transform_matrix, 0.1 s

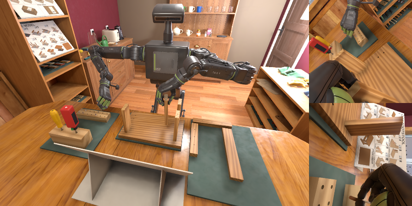R 439 -326 876, 63 -36 -69, 56 83 8, 0, tips 18 37 106, 19 52 108, 6 43 68, -10 41 60, -21 40 55. L 430 68 983, 8 0 -100, -1 100 0, 11, tips 15 -33 124, 17 -60 126, 4 -59 126, -13 -57 120, -28 -54 109. Base. Camera 1055 164 1397, -81 -20 -56, -24 97 0
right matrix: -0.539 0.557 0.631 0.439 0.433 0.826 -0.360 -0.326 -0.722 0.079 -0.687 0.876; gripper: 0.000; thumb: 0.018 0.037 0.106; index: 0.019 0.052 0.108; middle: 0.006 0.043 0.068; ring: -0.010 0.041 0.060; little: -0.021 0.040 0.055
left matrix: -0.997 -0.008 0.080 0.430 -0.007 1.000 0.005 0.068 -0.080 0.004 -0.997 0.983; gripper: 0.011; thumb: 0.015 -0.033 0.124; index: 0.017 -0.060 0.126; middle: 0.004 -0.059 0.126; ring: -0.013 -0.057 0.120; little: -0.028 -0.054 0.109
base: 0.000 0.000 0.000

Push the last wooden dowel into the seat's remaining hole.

right matrix: -0.535 0.504 0.678 0.443 0.336 0.863 -0.376 -0.338 -0.775 0.026 -0.631 0.862; thumb: 0.018 0.039 0.106; index: 0.019 0.050 0.107; middle: 0.006 0.043 0.069; little: -0.021 0.040 0.054
left gripper: 0.000; thumb: 0.018 -0.068 0.107; index: 0.019 -0.037 0.116; middle: 0.004 -0.050 0.122; ring: -0.012 -0.053 0.119; little: -0.027 -0.054 0.109
